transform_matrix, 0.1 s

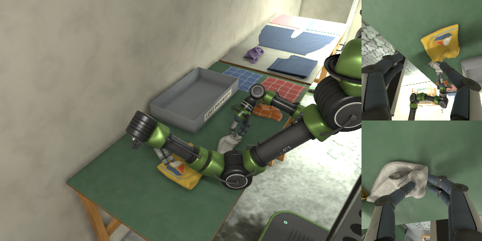R 497 -87 36, 5 14 -99, -34 -93 -15, 26, tips 0 -22 145, 12 21 147, -12 21 147. L 563 404 266, -20 -31 -93, 83 -56 1, 75, tips 0 46 145, 12 -46 147, -12 -45 146. Base. Camera 53 947 1004, 49 -61 -62, -80 -59 -4
right matrix: 0.940 -0.337 0.046 0.497 -0.340 -0.929 0.144 -0.087 -0.006 -0.151 -0.988 0.036; gripper: 0.026; thumb: 0.000 -0.022 0.145; index: 0.012 0.021 0.147; middle: -0.012 0.021 0.147
left matrix: 0.522 0.829 -0.200 0.563 0.771 -0.559 -0.306 0.404 -0.365 0.005 -0.931 0.266; gripper: 0.075; thumb: 0.000 0.046 0.145; index: 0.012 -0.046 0.147; middle: -0.012 -0.045 0.146
base: 0.000 0.000 0.000

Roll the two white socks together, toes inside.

right matrix: 0.940 -0.337 0.046 0.497 -0.340 -0.929 0.144 -0.086 -0.006 -0.151 -0.988 0.024; gripper: 0.027; thumb: 0.000 -0.023 0.145
left matrix: 0.521 0.829 -0.202 0.563 0.771 -0.559 -0.305 0.404 -0.365 0.003 -0.931 0.266; thumb: 0.000 0.047 0.145; index: 0.012 -0.045 0.147; middle: -0.012 -0.046 0.146
